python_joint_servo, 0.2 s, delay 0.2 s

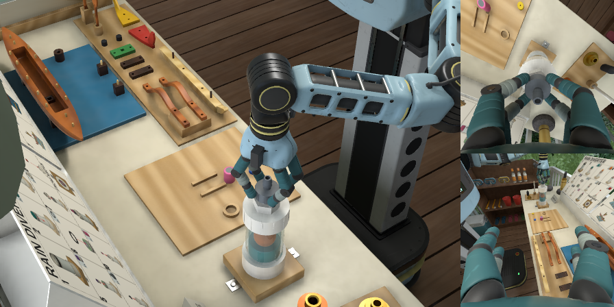R joints -29 56 53 117 -47 93 -148, 335 -315 333, 20 89 -41, 97 -23 -2, 112, tips 19 -66 131, 19 66 131, -19 66 131, -19 -66 131. L joints 75 52 -62 83 -101 105 146, 532 323 225, 0 0 -100, -47 88 0, 23, tips 19 21 131, 19 -19 131, -19 -18 131, -19 20 131. Torso joints 704. Base. Camera 1014 951 1080, -39 -60 -70, -84 55 0
right.servo_j([-0.505, 0.971, 0.933, 2.040, -0.815, 1.621, -2.584])
right.gripper.move(0.112)
right.move_thumb(0.019, -0.066, 0.131)
right.move_index(0.019, 0.066, 0.131)
right.move_middle(-0.019, 0.066, 0.131)
right.move_ring(-0.019, -0.066, 0.131)
left.servo_j([1.310, 0.905, -1.085, 1.452, -1.770, 1.824, 2.543])
left.gripper.move(0.023)
left.move_thumb(0.019, 0.021, 0.131)
left.move_index(0.019, -0.019, 0.131)
left.move_middle(-0.019, -0.018, 0.131)
left.move_ring(-0.019, 0.020, 0.131)
torso.move(0.704)
base.move(0.000, 0.000, 0.000)

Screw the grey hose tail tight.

left.servo_j([1.334, 0.911, -1.121, 1.451, -1.753, 1.811, 1.603])
left.gripper.move(0.002)
left.move_thumb(0.019, -0.001, 0.121)
left.move_index(0.019, 0.013, 0.113)
left.move_middle(-0.019, 0.013, 0.114)
left.move_ring(-0.019, -0.014, 0.113)
